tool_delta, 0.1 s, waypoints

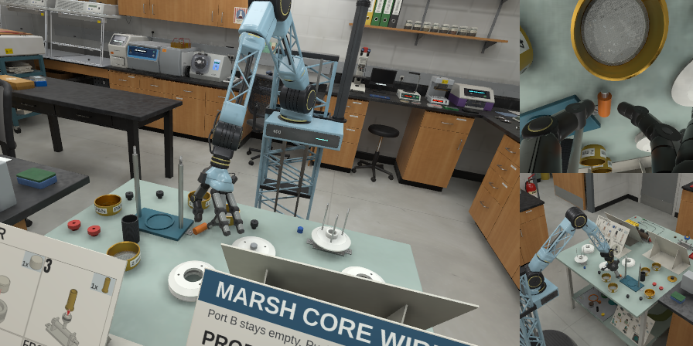R -114 578 839, -17 94 -31, 76 -7 -65, 34, tips 0 -30 176, 30 125 157, 0 28 178, -30 123 158. Base. Camera 619, 5 43 90, 99 -11 0

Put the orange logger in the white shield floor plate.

R502500507500500501501t500500500i500499500m500500500r500503497 B500500500
